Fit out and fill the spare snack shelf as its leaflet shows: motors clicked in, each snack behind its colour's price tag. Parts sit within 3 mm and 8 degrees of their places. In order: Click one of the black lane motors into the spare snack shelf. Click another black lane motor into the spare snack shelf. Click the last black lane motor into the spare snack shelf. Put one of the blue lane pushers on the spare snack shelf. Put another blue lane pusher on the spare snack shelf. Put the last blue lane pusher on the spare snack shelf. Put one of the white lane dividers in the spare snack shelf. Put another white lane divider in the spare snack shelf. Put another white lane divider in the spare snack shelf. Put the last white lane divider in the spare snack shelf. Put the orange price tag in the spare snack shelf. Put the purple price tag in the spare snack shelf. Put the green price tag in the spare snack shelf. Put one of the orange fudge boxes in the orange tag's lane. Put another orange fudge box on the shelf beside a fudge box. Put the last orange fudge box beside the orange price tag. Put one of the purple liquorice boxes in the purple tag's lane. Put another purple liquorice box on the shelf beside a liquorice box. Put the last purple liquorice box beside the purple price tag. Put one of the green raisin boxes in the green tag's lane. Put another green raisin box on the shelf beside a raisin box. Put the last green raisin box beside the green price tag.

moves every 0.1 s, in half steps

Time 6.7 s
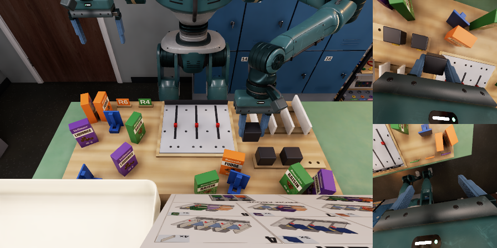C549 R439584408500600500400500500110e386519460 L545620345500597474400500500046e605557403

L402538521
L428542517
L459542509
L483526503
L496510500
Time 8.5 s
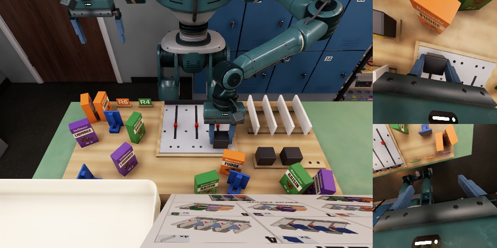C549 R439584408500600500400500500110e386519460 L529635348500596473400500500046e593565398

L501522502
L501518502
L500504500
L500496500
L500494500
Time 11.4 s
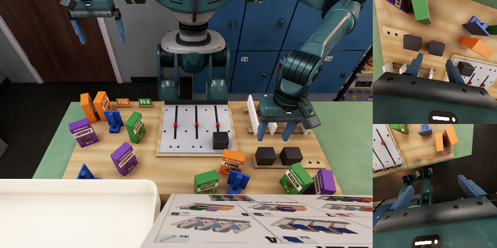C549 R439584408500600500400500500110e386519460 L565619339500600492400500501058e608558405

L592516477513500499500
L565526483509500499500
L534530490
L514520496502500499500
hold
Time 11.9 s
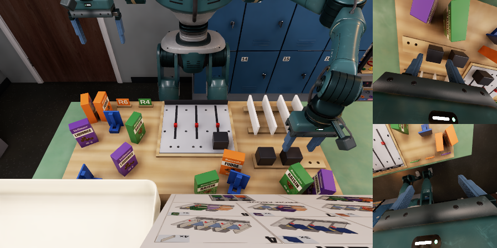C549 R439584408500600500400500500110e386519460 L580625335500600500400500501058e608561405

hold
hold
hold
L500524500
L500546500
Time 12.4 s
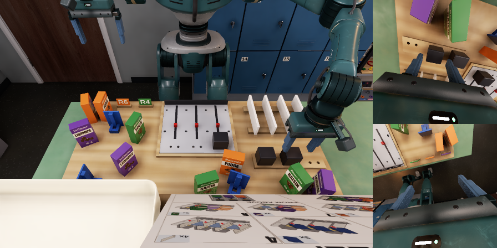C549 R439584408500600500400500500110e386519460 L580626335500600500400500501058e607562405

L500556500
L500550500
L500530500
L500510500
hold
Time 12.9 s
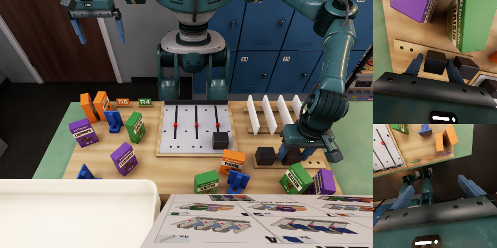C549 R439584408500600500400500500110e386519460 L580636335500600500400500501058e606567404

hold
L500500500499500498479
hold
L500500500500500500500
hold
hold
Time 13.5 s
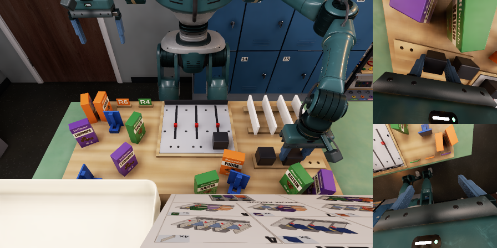C549 R439584408500600500400500500110e386519460 L580637335500600500400500501046e606567404

hold
L498486501
L498462501
L488430500
L473402505
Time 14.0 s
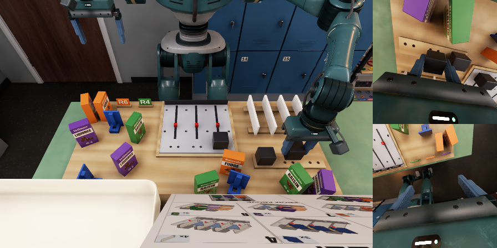C549 R439584408500600500400500500110e386519460 L578626336500600500400500501046e607563405

L441408511
L407442518
L383476524e459484476
L374490525e447488476
L372496526e442496475
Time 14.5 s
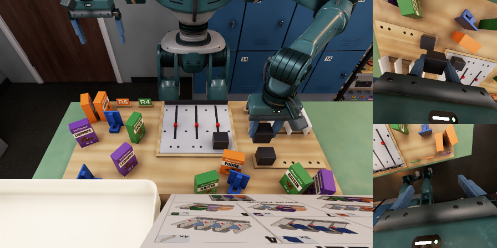C549 R439584408500600500400500500110e386519460 L550615341501600500400501501046e599556400

L373500528e436502477
L375500527e426500476
L375500527e422498481
L383516524
L406548519
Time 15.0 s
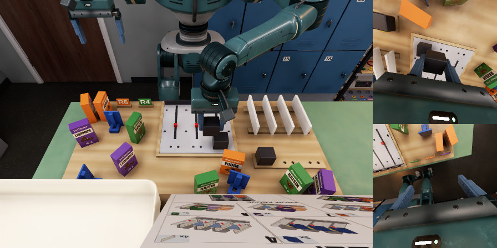C549 R439584408500600500400500500110e386519460 L518618348501600500400501501046e579557394

L436568514
L467570507
L489552502
L498524501
L500506500
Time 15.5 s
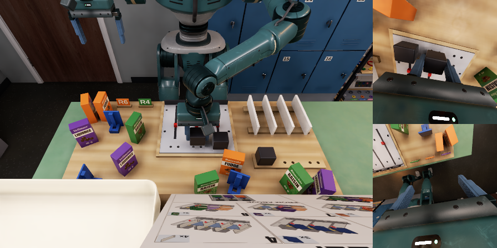C549 R439584408500600500400500500110e386519460 L511631350500600500400500501046e570564394

hold
hold
hold
L500506500
L500514500
L500518500
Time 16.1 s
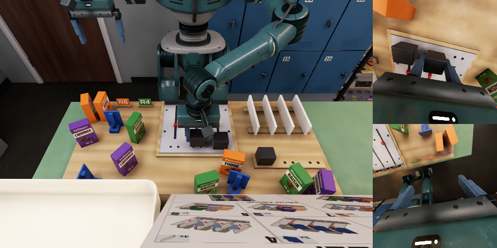C549 R439584408500600500400500500110e386519460 L511633350501600500400501501046e570565394

L500516500
L500514500
L500516500
L500520500
L500524500
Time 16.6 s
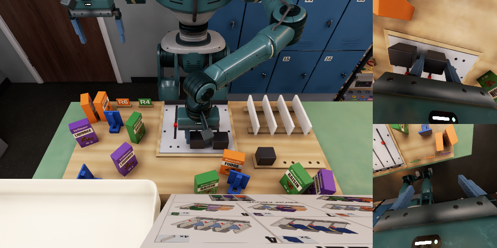C549 R439584408500600500400500500110e386519460 L511635350501600499400501500046e569567394

hold
hold
L500504500
L500496500
L500494500
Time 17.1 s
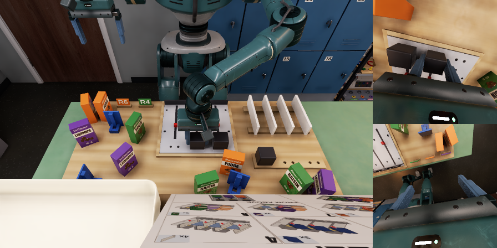C549 R439584408500600500400500500110e386519460 L511636350500600500400500500046e570567394

hold
hold
L500498500
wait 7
L500500500500500500512
L500498500
L500496500
hold
hold
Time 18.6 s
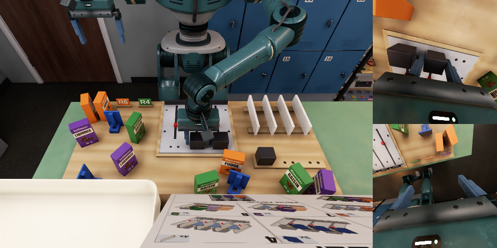C549 R439584408500600500400500500110e386519460 L511636349500600500400500500054e570567394

hold
hold
hold
L500498500
L500480500
L500456500
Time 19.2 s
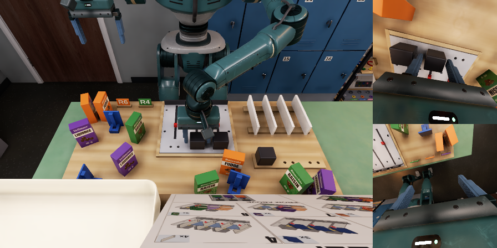C549 R439584408500600500400500500110e386519460 L511633349501600500400501500058e570566394

L502426499
L516414495
L554442485
L592478473
L608498469
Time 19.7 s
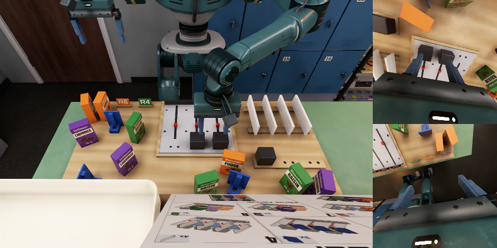C549 R439584408500600500400500500110e386519460 L525619346500600500400500500058e579558394

L608500469
L607502471
L608504469500500500500
L604506470
L596512473
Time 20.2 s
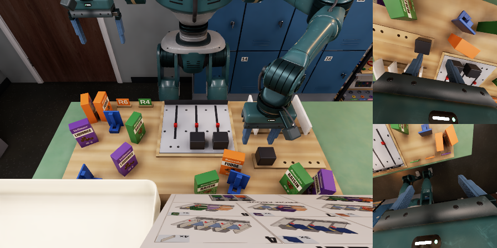C549 R439584408500600500400500500110e386519460 L554620337500600500400500501058e595559399

L567524482
L539532490
L514524496
L503510498
L500502500
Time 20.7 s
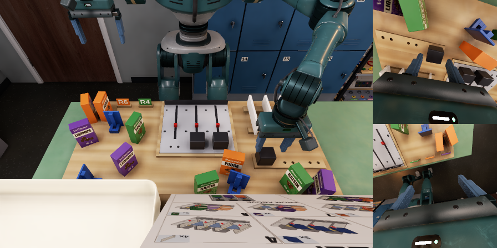C549 R439584408500600500400500500110e386519460 L561625335500600500400500501058e598561400

hold
hold
L500504500
L500522500
L498544501
L498554501
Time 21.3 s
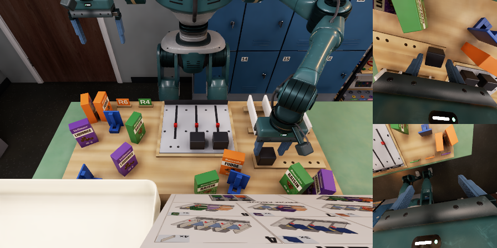C549 R439584408500600500400500500110e386519460 L561631335500600500400500501058e598564400

L500550500
L500528500
hold
L500500500
hold
L500500500500500500479
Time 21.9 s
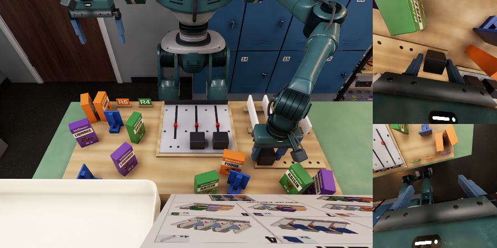C549 R439584408500600500400500500110e386519460 L561637336500600500400500501058e597567400

hold
hold
hold
L500496500
L497476499
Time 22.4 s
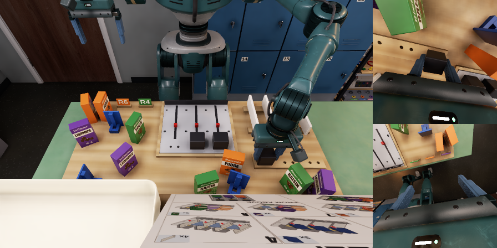C549 R439584408500600500400500500110e386519460 L561636336500600500400500501046e597567400

L493450500
L468426506
L439414512
L412426518
L392448523
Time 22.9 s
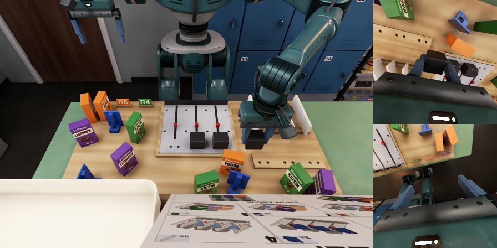C549 R439584408500600500400500500110e386519460 L546617339500600500400500501046e594559398

L381468525
L378480525
L377490526
L377496526
L375498527
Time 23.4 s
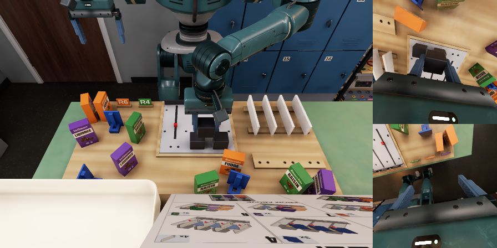C549 R439584408499600500400499500110e386519460 L513613346501600500400501501046e573557394

L381506525
L404538520
L431572515
L463578509
L488564503
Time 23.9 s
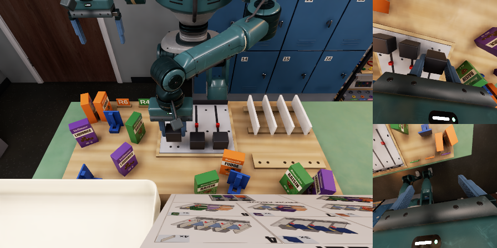C549 R439584408500600500400500500110e386519460 L493627350500600500400500500046e552563395

L497538499
hold
L500502500
hold
hold
hold
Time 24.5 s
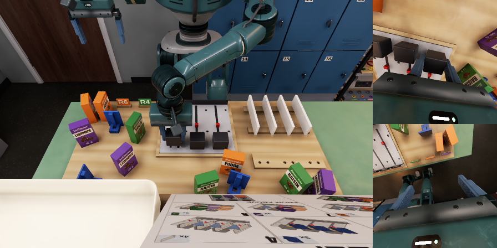C549 R439584408500600500400500500110e386519460 L493631350500600500400500501046e551566396

L501506502
L501514502
L501518502
L500516500
L500514500
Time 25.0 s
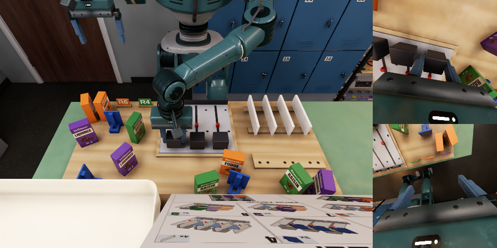C549 R439584408500600500400500500110e386519460 L493634350500600500400500501046e551568396

L500516500
L500520500
L501522502
L501520502
hold
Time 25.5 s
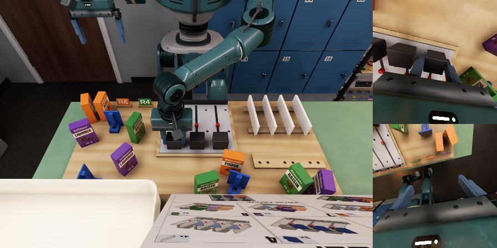C549 R439584408500600500400500500110e386519460 L493636350500600500400500500046e551569396

L501504502
L500496500
L500494500
hold
hold
L500498500
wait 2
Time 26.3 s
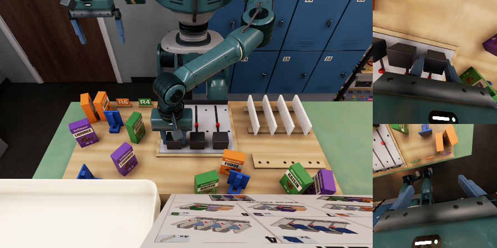C549 R439584408500600500400500500110e386519460 L493636350500600500400500500046e551569396

hold
L501498502500500500512
hold
L500498500
hold
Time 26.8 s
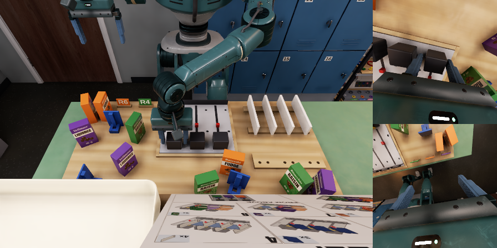C549 R439584408500600500400500500110e386519460 L493636350500600500400500500058e551569396

L500500500
hold
L500492500
L500470500
L505440497498502501500
L518412487497504499500
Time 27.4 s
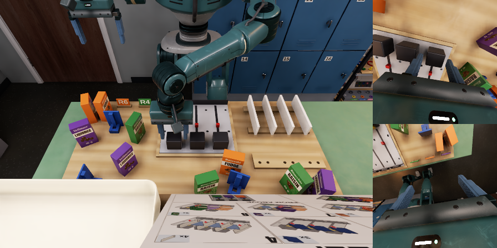C549 R439584408500600500400500500110e386519460 L494627349500600499400500501058e553565395

L538404471494510499500
L563422451489516502500
L586442434485520502500
L598456426485524502500
L597468425485524502500
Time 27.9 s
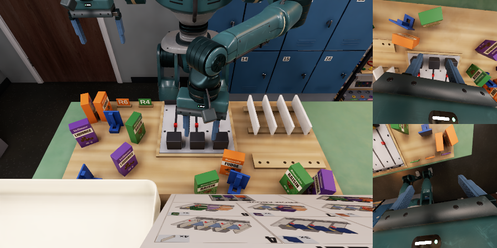C549 R439584408500600500400500500110e386519460 L514608334497599488402500519058e568555393

L599482424483524503500
L598502426483524503500
L591524431486522504500
L570542446489518505500
L538556471492510503500
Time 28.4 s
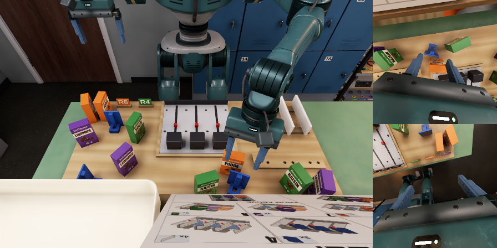C549 R439584408500600500400500500110e386519460 L537613317490597477407499537058e580558394

L511552491
L500532500
hold
L500502500
hold
hold
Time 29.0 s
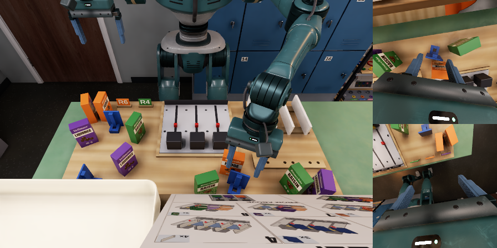C549 R439584408500600500400500500110e386519460 L537619316490596476407500538058e580562395

L498520501500500500505
L500542500
L500550500
L500544500
L500526500
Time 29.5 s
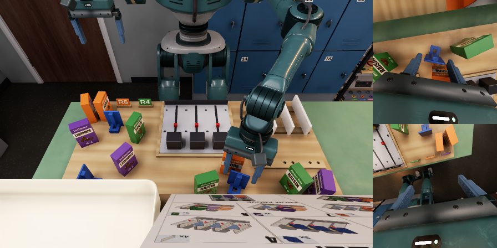C549 R439584408500600500400500500110e386519460 L537628316490597476407500538063e579566395

hold
L500500500
hold
L500500500500500500482
hold
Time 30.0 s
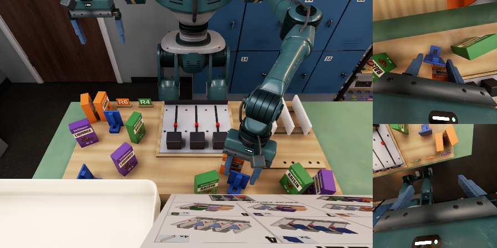C549 R439584408500600500400500500110e386519460 L537629316490596476407500538053e579567395

hold
hold
L500496500
L500478500
L501454502500500500490
L499426503
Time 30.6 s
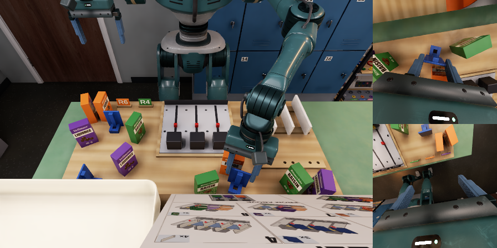C549 R439584408500600500400500500110e386519460 L537625316490596476407500538051e580564395

L499402506
L499390510502498499500
L497392518502496499500
L492420548500490500500
L488456578500484500500
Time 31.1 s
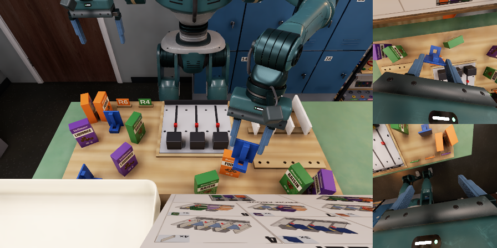C549 R439584408500600500400500500110e386519460 L536598322491596475406500534051e586551396

L487484600500480500500
L485498611501480502500
L484518614503480501500
L485534611503478501500
L484544609503478501500
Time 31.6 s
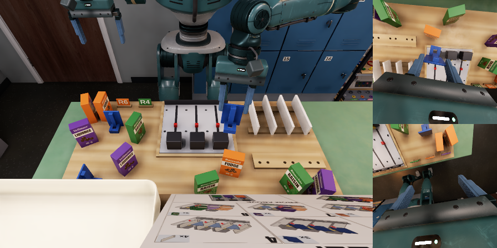C549 R439584408500600500400500500110e386519460 L532600351496596473401500516051e601549401

L485550604502480499500
L486564594502482499500
L489572580503486501500
L493568549501492502500
L498556523500496500500
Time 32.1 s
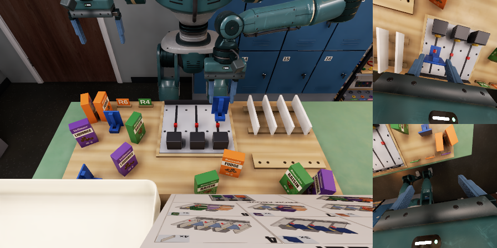C549 R439584408500600500400500500110e386519460 L529616373500596473400500501051e603556402

L498532508
L498512501
L499502498
hold
hold
hold
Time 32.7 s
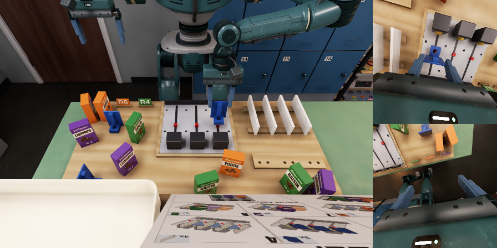C549 R439584408500600500400500500110e386519460 L529621374500596474400500501051e602558402

L500506500
L500512500e499498498
L500516500
L500516500
L500518500
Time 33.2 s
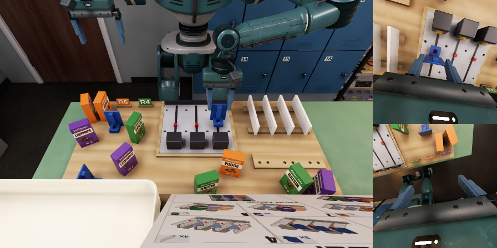C549 R439584408500600500400500500110e386520460 L529624373500596473400500501051e602558401

L500518500
L500516500
L500510500
L500506500
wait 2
L500500500
hold
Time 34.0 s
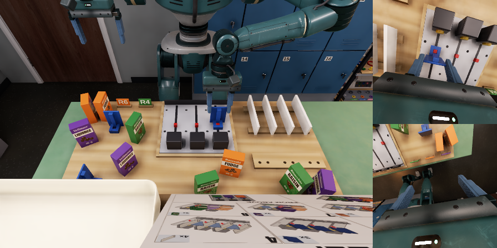C549 R439584408500600500400500500110e386520460 L529627373500596473400500501051e602560401

hold
hold
L500500500500500500510
L500500500500500500508
hold
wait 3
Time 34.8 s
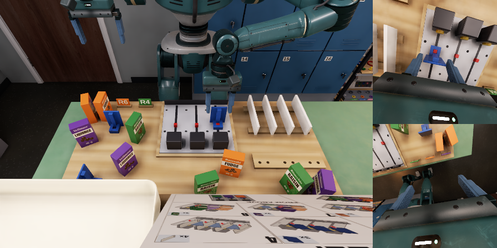C549 R439584408500600500400500500110e386520460 L529627373500596473400500501059e602560401

L500490500
L500468500
L507442500
L523422502503500501500
L549422507507500500500
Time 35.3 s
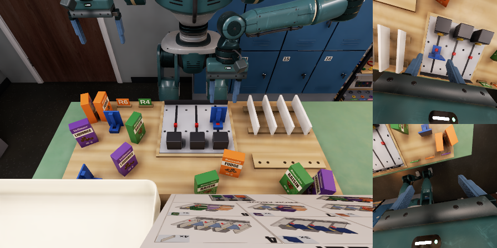C549 R439584408500600500400500500110e386520460 L533613374500597475400500501059e605555403

L587450514512498500500
L613474518513500499500
L626482520514500500500
L624482521516500499500
L624480521516500499500
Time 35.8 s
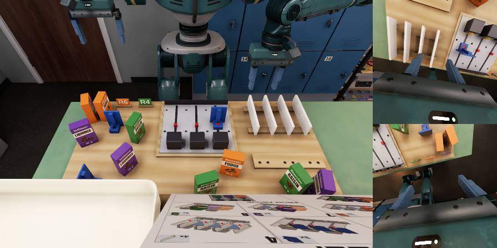C549 R439584408500600500400500500110e386520460 L560606379500599486400500500059e627552421

L623480519516500499500
L622482518516498499500e547496579
L609484516513498499500
L584488513511500498500
L552492507506500498500
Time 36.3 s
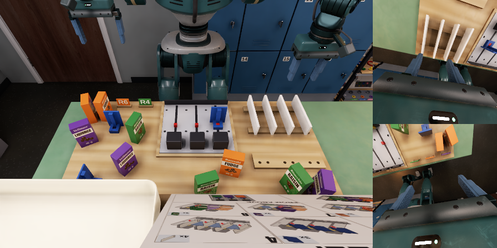C549 R439584408500600500400500500110e386520460 L591601384499600499400499500059e639552441

L524496504
L506500501
hold
L499500498502500499500
L500500500
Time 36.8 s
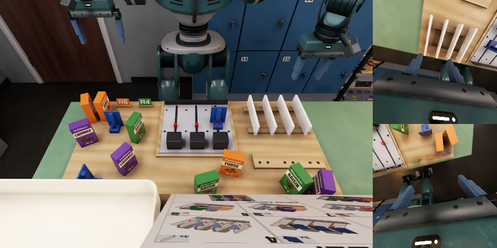C549 R439584408500600500400500500110e386520460 L593601384500600500400500500059e639553442

hold
hold
R497500499
R494500499499502498500
R491498496498506497500
R486498497498508497500e495506515
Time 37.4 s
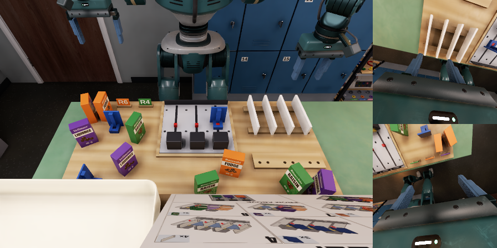C549 R438584408501600499400501502110e385522461 L593601384500600500400500500059e639553442

R482498495498510497500e495506518
R480498494497510495500e491512520
R477500493497512492500e488520522
R475502494497514492500e486526523
R474504493496514490500e487530525
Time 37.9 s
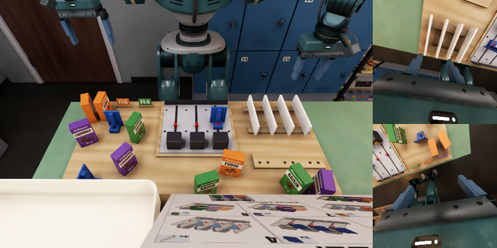C549 R432584406507600496401508514110e382526467 L593601384500600500400500500059e639553442

R474504493496514490500e485534526
R474506493497514488500e487538520
R477512491499514487500
R482516490499512487500
R485518488498510485500e488550510
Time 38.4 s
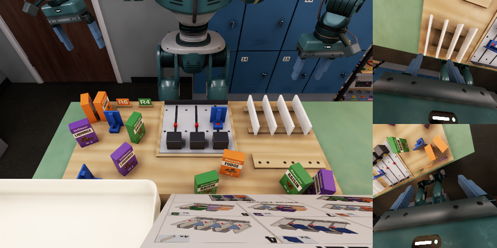C549 R426587403519598492405521525110e378537472 L593601384500600500400500500059e639553442

R490518488499508484500e488556503
R498522485502506485500e489556493
R504524481500504486500e491554486
R509526477500502486500e494550480
R517524478501498487500e495548470
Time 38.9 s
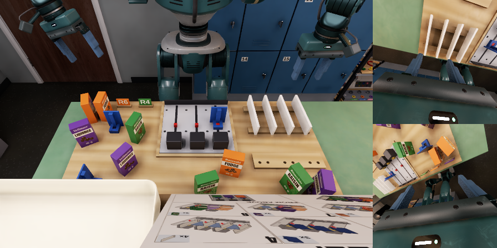C549 R426593398533594491411534529110e376551470 L593601384500600500400500500059e639553442

R523524476503496489500e500546462
R528522473502494492500e500542455
R531520471502490496500
R534518471502488499500e509532443
R534516471503488501500e507502448
